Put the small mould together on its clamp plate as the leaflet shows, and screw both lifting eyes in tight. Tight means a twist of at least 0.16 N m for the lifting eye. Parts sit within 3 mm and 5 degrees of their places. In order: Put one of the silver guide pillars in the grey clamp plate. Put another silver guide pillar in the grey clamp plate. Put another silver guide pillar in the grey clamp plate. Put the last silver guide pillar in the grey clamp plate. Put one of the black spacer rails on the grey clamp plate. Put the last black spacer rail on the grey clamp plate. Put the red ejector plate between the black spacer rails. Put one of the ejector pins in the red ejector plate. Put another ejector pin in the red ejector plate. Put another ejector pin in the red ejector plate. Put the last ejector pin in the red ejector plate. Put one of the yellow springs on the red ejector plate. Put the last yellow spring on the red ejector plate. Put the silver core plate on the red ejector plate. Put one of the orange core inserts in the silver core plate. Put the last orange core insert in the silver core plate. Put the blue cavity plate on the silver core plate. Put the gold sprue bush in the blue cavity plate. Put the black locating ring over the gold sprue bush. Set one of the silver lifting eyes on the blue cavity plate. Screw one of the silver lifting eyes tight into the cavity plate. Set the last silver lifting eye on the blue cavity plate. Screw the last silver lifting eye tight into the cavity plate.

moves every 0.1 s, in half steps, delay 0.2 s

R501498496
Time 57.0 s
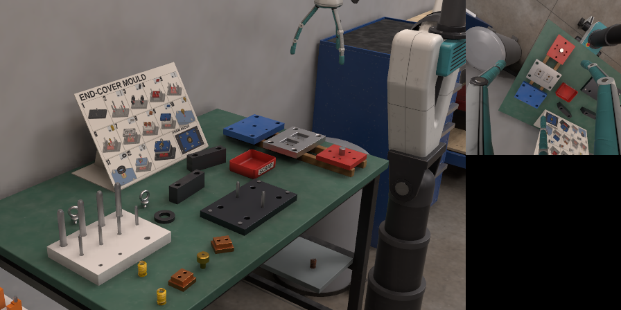C525 R573633739500600500442500418175t500404700i583548700m417548700e657543712

hold
R497498492499500504500
R492498489496502509500
R485500484493504516500e521516502
R478502478490506522500e529518501
R471500473487508529500e536524499
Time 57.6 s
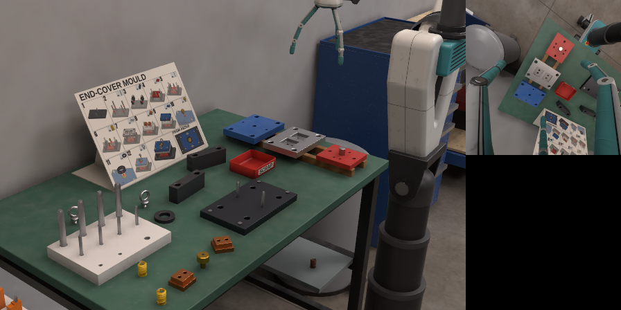C525 R572634738496600498442496419175t500404700i583548700m417548700e659545712

R459496467482510538500e547534502
R450492462478514545500e553546502
R440484460475516551500e559552501
R431474458472520556500e562564503
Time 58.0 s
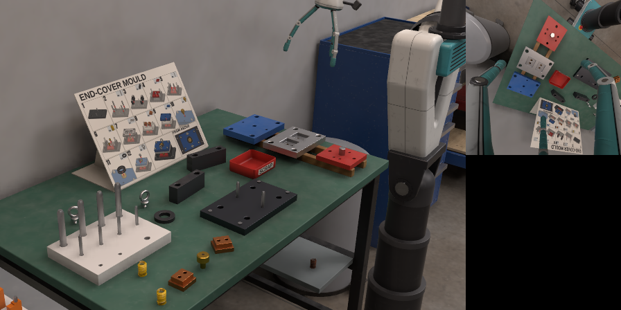C525 R565634732477597489440477423175t500404700i583548700m417548700e665548712

R421462459469524563500e564576503
R416448461464530568500e564588503
R411436469460534570500e562598503
R411424478454538571500e556608504
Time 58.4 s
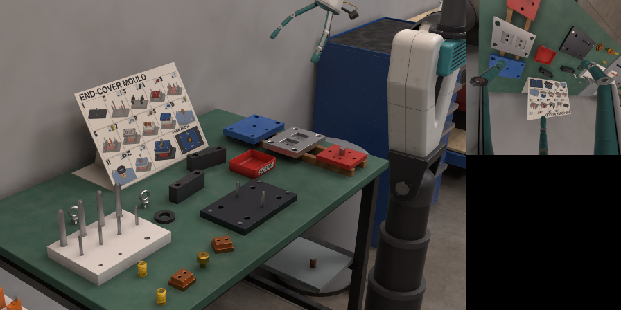C525 R550628725444580479444445438175t500404700i583548700m417548700e675558712

R412418488450542570500e546618506
R416416497444548569500e534630506
R420420506439550564500e520640509
R421432514433552557500
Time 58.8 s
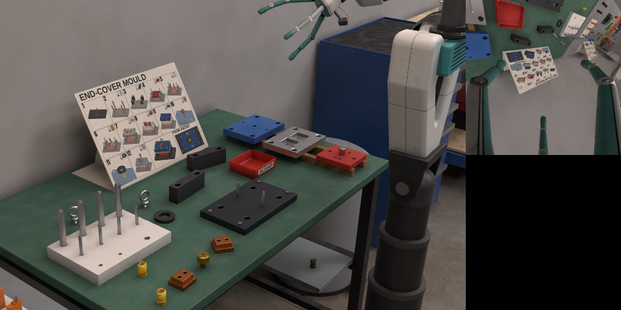C525 R534612723414545478462413470175t500404700i583548700m417548700e682574713

R421452514427550548500e484646513
R416478509421548537500e462640517
R414504497419544523500e444630518
R414530483418540507500e426622518
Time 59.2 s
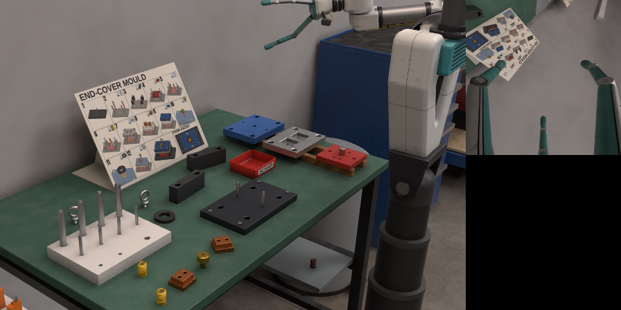C525 R521601727401512494487402516175t500404700i583548700m417548700e681596715

R420546476418538497500e424604516
R435560467418536484500e421592510
R450572460418534476500
R459578455419530470500
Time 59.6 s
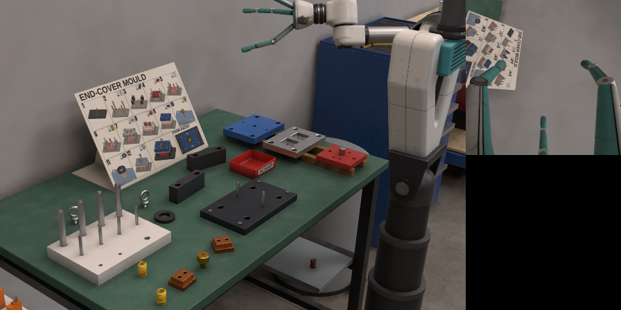C525 R508608726401512510497421561175t500404700i583548700m417548700e668614718

R453586454422528463500e404558507
R439598454431520456500
R424610453448510449500
R419618446467496443500e362508513
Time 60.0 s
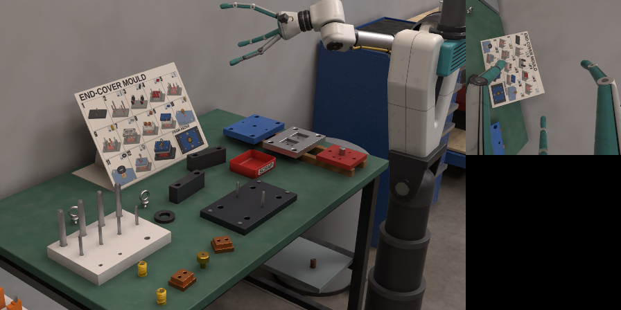C525 R500624719408536515497457590175t500404700i583548700m417548700e652625719

R423616435483486440500e360488511
R435604424491478441500e365472508
R448590416497472442500e371460505
R460576416500470443500e376452500
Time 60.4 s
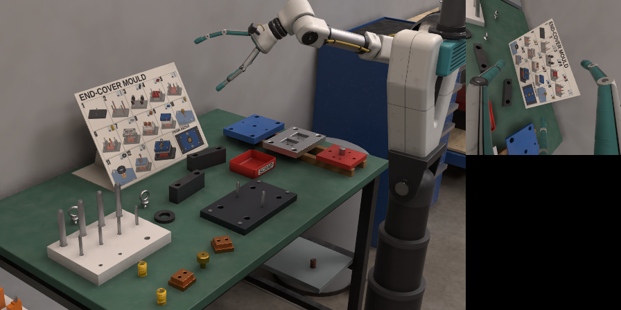C525 R488645709425566503482474595175t500404700i583548700m417548700e628626720

R473560418504470444500e379444496
R484546426506470446500e389438492
R496532434509470450500e396432488
R504520442510470453500e406432485
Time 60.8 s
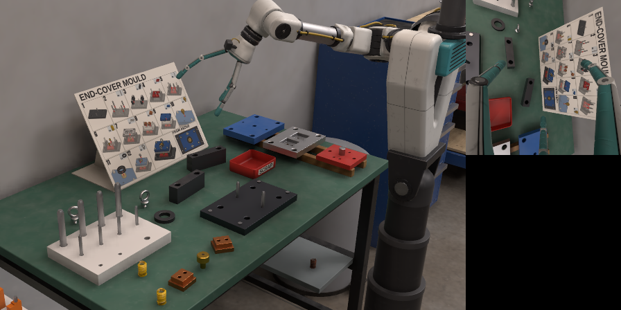C525 R484659695449586493459483589175t500404700i583548700m417548700e608618720

R509508452512472455500e418432483
R513500461511476459500e423434479
R517494469512478463500e433434480
R518488476510482468500e443442480
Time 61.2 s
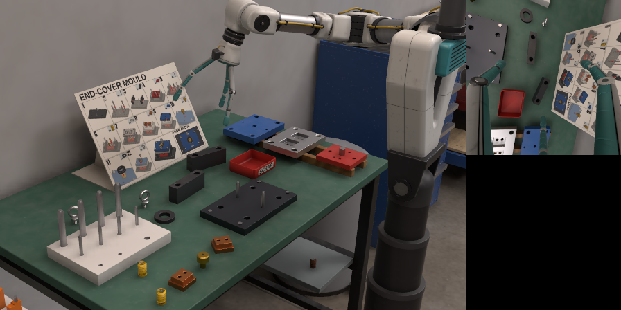C525 R487663687474596493441490580175t500404700i583548700m417548700e593606717

R517486483511484472500e452446480
R516484487510486476500e462454482
R512484490509490480500e464462482
R511486492505492485500e477470488
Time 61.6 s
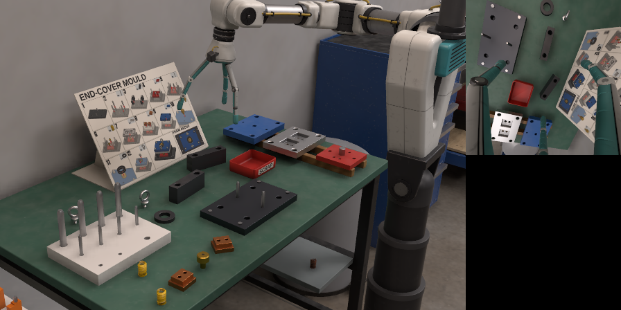C525 R490661684492600497432497574175t500404700i583548700m417548700e584597713

R509488494504494487500
hold
hold
hold
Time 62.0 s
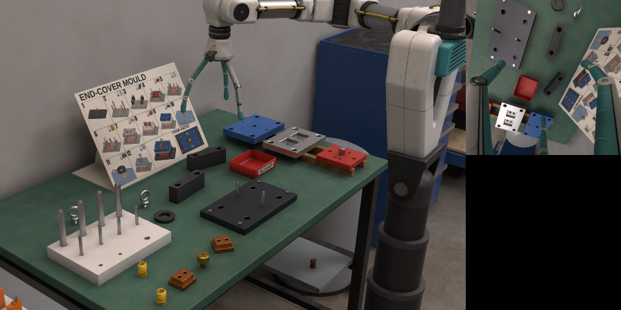C525 R492660684499600499429500571175t500404700i583548700m417548700e580593711

R502498498502500500500
hold
hold
hold
hold
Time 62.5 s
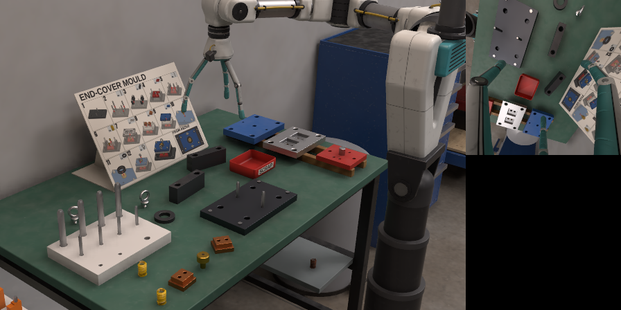C525 R493659684500600500429500571175t500404700i583548700m417548700e580593711

R501496496
R501496494
hold
R501496494
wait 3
B500501500
B500506500
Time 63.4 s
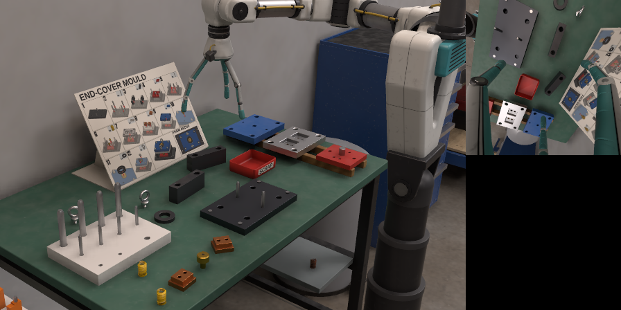C525 R493659683500600500429500571175t500404700i583548700m417548700e580592711

B500514499
B500525498
B500535498
B500544498
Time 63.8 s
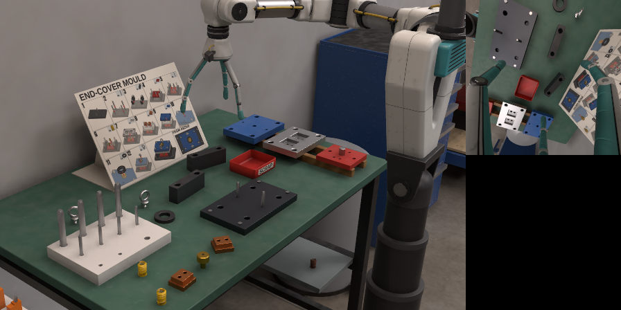C525 R491659680500600500429500571175t500404700i583548700m417548700e577592706

B500551497
B501557497
B501561497
B500565497
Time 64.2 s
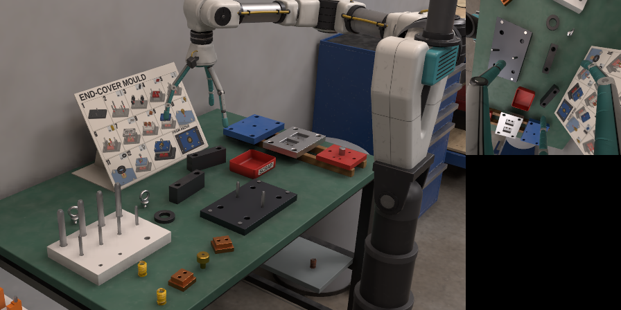C525 R478659662500600500430500571175t500404700i583548700m417548700e564592689

B500568496
B501569496
B501568496
B500566497
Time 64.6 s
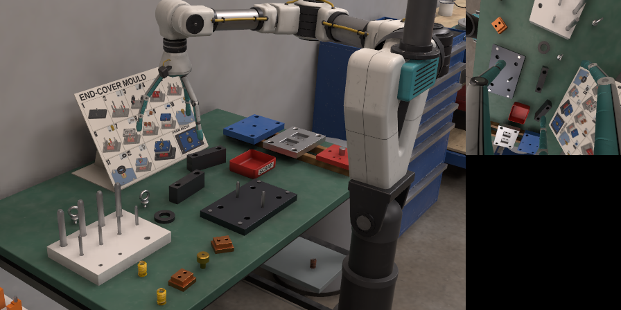C525 R462659640500600500431500572175t500404700i583548700m417548700e549592666

B500563497
B500558497
B500552497
B500545497
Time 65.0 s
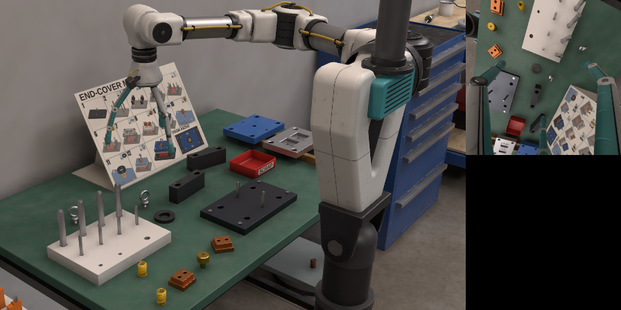C525 R446659619500600500431500573175t500404700i583548700m417548700e535592645

B501537498
B501527499
B500517499
B500507500
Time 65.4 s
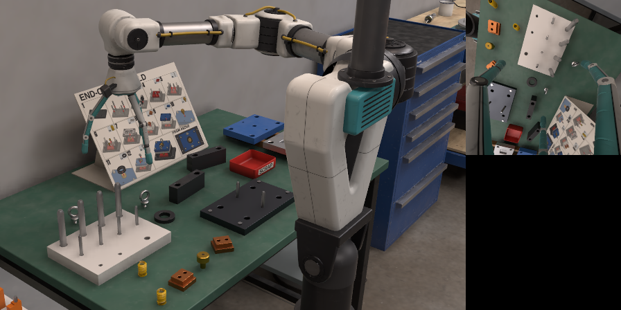C525 R437659607500600500432500573175t500404700i583548700m417548700e526592633

hold
hold
hold
hold
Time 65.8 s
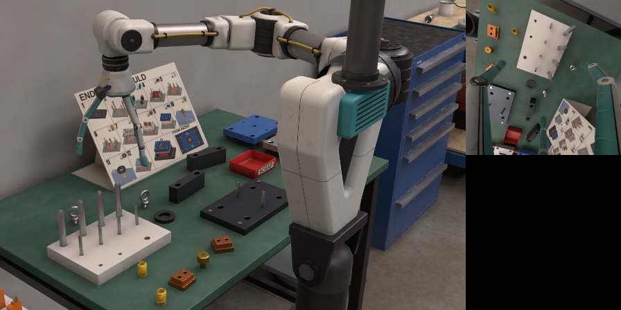C525 R436659607500600500432500573175t500404700i583548700m417548700e526592632

hold
R493498497500474500500t500502500i498499500m502499500 B500500500
R489498505500448500500t500508500i493496500m507496500
R487500513500430500500t500512500i490494500m510494500
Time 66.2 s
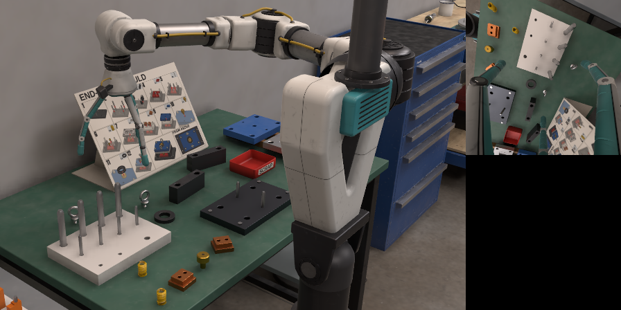C525 R436659607500600500430500571175t500404700i583548700m417548700e525592631

R487500515500424500500t500511500i490494500m510494500
R487502513500422500500t500511500i490495500m510495500
R487504513502420500500t500511500i490495500m510495500e490498494
R488508511502420502500t500511500i491495500m509495500e495500497
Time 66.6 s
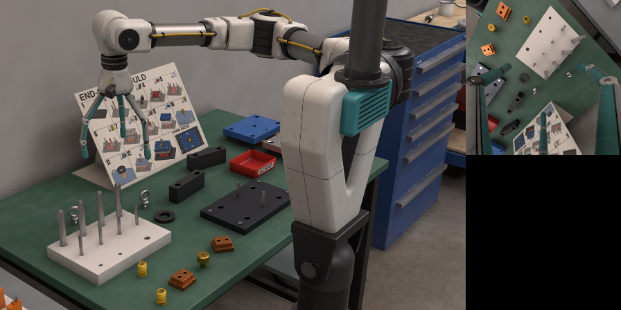C525 R434660609500600500407500537147t500420700i569540700m431540700e523593630

R490510510500420502500t500511500i491494500m509494500e498500498
R492514510500420500500t500511500i491494500m509494500
R492514508500420500500t500511500i490494500m510494500
R493518506500420500500t500511500i490494500m510494500
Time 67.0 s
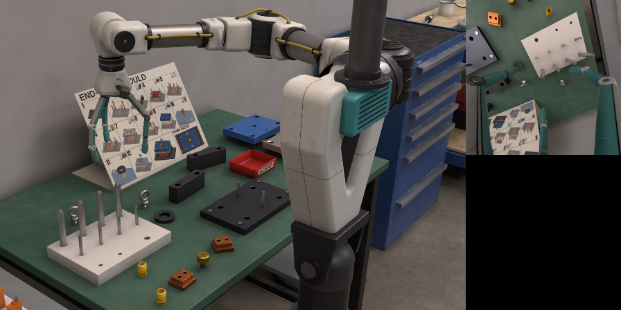C525 R432661612500600500400500492118t500435700i557533700m443533700e523593630

R495518503500420500500t500511500i490494500m510494500
R497518503502420502500t500512500i490494500m510494500
R498522500502422502500t500512500i490494500m510494500
R500534498500430500500t500512500i490494500m510494500e502510500
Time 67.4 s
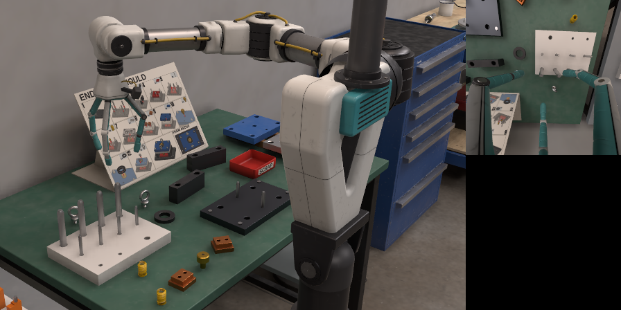C525 R431665613500600500415500448088t500450700i544525700m456525700e522595629

R502548498500444500500t500512500i489494500m511494500e498516498
R502562498500464500500t500512500i489494500m511494500
R499566496t500513500i489494500m511494500
R502548498t500506500i491495500m509495500
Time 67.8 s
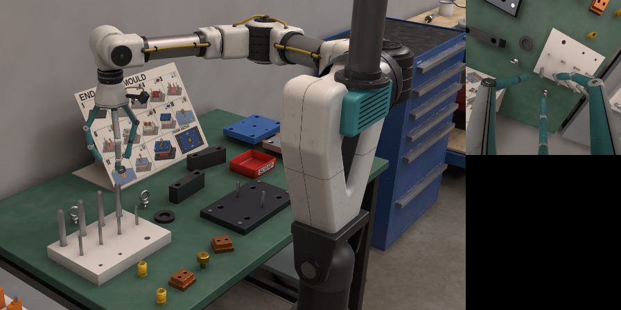C525 R431672613500600500437500422056t500467700i530517700m470517700e522597629

R499524496t500505500i495497500m505497500
R501506496t500505499i495498499m505497499
Rt500512497i488493496m512493496
Rt500499500i499500500m501500500
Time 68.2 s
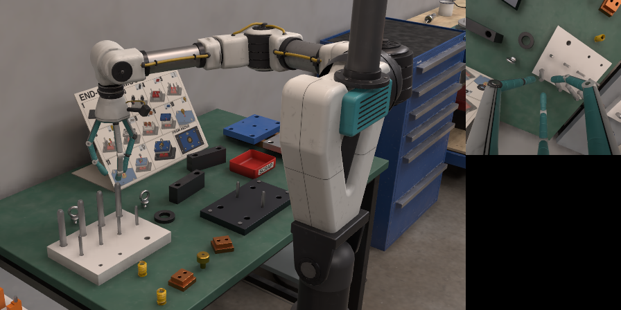C525 R431679613500600500439499420036t500476700i521512700m479512700e522601629

Ri504502501m496502501
R502506500
R503520505t500499500
R504538507502498500500
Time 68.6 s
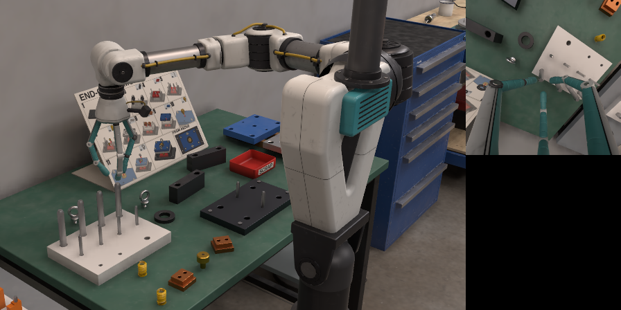C525 R431679613500600500439499420035t500476699i521512699m479512699e522601629

R503552505
R502556500
R502552498
R502540498
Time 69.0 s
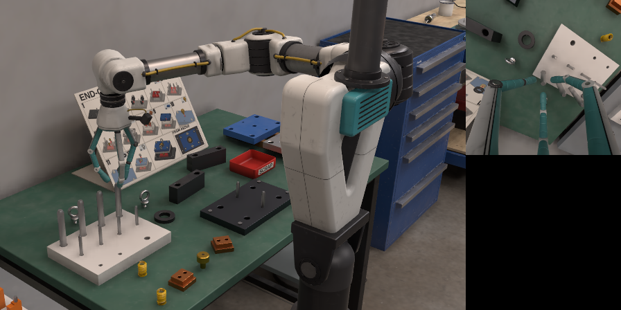C525 R431686615500600500440500420036t500476699i521512699m479512699e522605628

hold
R502508498
hold
Rt500504500i496498500m504498500
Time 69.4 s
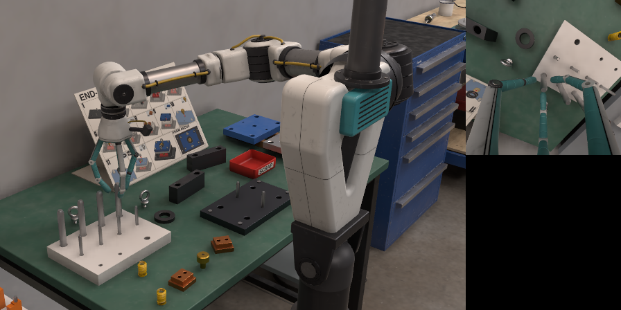C525 R431692615500600500440500420036t500476699i521512699m479512699e522607628

R499498496
Rt500504500i496498500m504498500
Rt500504500i496498500m504498500
Rt500504500i496498500m504498500
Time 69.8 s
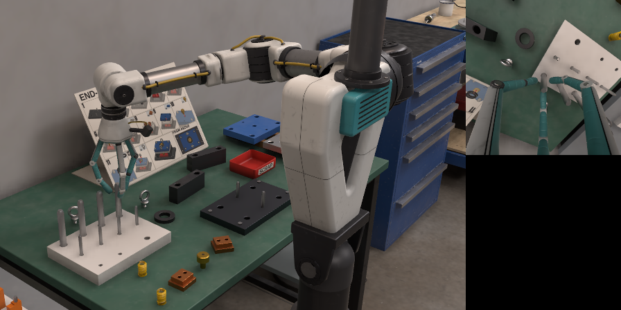C525 R431692615500600500440500420027t500480699i517510699m483510699e522608627

Rt500504500i496498500m504498500
Rt500504500i497498500m504498500
Rt500504500i497498500m504498500
Rt500504500i497498500m504498500
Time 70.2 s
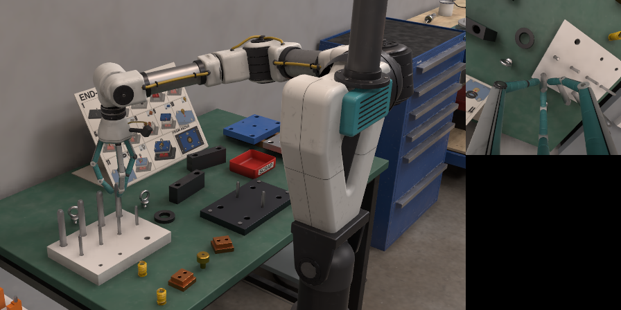C525 R431692615500600500440500420016t500485699i513508699m488507699e522608627

Rt500499500i496498500m499500500
Rt500503498i496497498m504497498
R502498498t500510496i489493495m512493495
Rt500513496i487492494m516492494
Rt500511497
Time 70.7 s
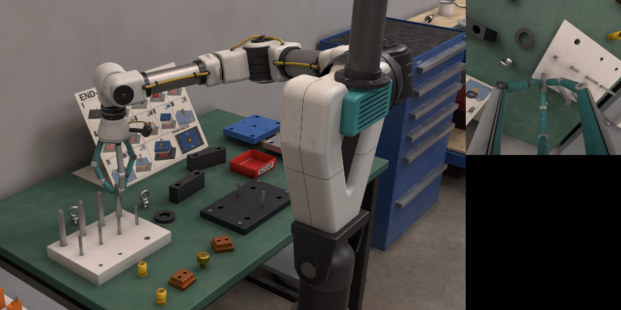C525 R431692615500600500440500420013t500487699i510506699m489506699e522608627

Rm514491494
hold
R501494496
R501480496
R500462498
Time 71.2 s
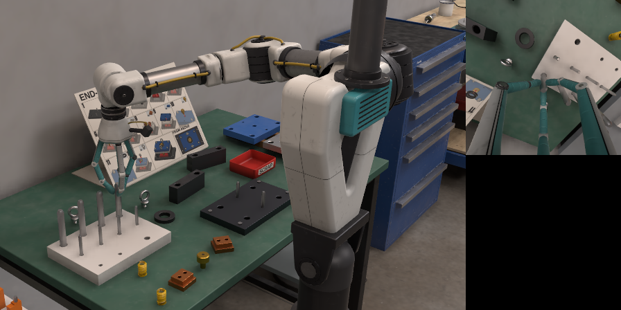C525 R431692615500600500440500420011t500488699i510506699m490506699e522608628

R500444498
R503430497e502464508
R515414501t500512496i485491494m516490493e514456515
R534404507t500514495i483490493m518489492e530448526
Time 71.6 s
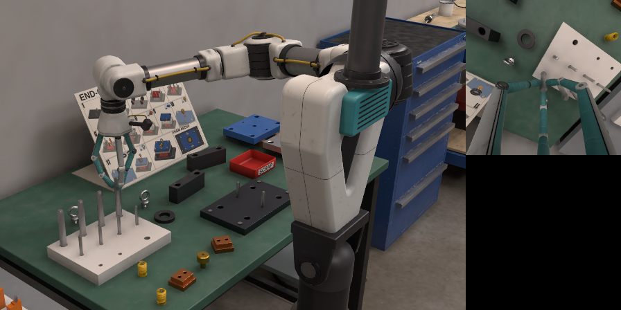C525 R431685615500600500440500420011t500488699i510506699m490506699e523604628

R569420517t500515494i481489491m520488491
R602448527
R626476533i482489492m520487491
R635490536t500514495
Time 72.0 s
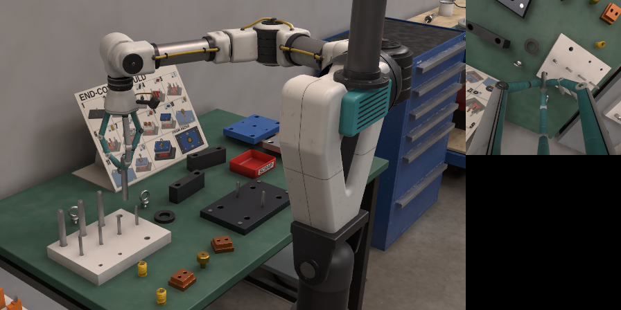C525 R440672617499600501440500420010t500489698i510506699m490506699e532597635

R637496535
R635496536
R635496536
R635496536e637492519
